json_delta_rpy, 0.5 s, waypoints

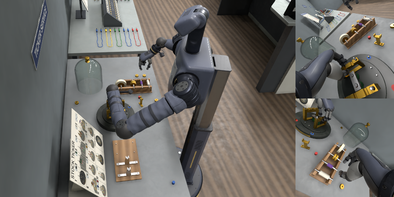R 284 -368 169, 0 0 -100, 96 28 0, 16, tips 15 25 125, 15 69 126, 6 44 74, -10 40 66, -22 39 60. L 444 -76 109, 1 -2 -100, -15 99 -2, 8, tips 15 -35 124, 23 -59 125, 6 -59 126, -10 -43 56, -22 -42 51. Base. Camera 251 1100 1311, -1 -72 -70, -99 -7 8

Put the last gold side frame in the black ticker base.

{"right": {"position": {"x": -36.2, "y": 16.5, "z": -82.0}, "rotation": {"roll": 0.0, "pitch": 0.0, "yaw": -5.1}, "thumb": {"thumb_x": 0.1, "thumb_y": -0.4, "thumb_z": 0.1}, "index": {"index_x": -0.1, "index_y": 0.2, "index_z": 0.0}, "middle": {"middle_x": 0.0, "middle_y": 0.0, "middle_z": 0.1}, "ring": {"ring_x": -0.1, "ring_y": 0.0, "ring_z": 0.1}, "little": {"little_x": 0.2, "little_y": 0.0, "little_z": 0.1}}, "left": {"position": {"x": -0.6, "y": 0.9, "z": 15.5}, "rotation": {"roll": 0.0, "pitch": -0.1, "yaw": 0.0}, "grip": 0.11, "thumb": {"thumb_x": 0.0, "thumb_y": 1.2, "thumb_z": 0.1}, "index": {"index_x": -0.5, "index_y": -0.7, "index_z": 0.2}, "middle": {"middle_x": 0.3, "middle_y": -0.8, "middle_z": -0.6}, "ring": {"ring_x": -0.1, "ring_y": -0.3, "ring_z": -0.2}, "little": {"little_x": 0.3, "little_y": 0.0, "little_z": 0.0}}, "base": {"forward": 0.1, "left": 0.0, "turn_left": 0.0}}
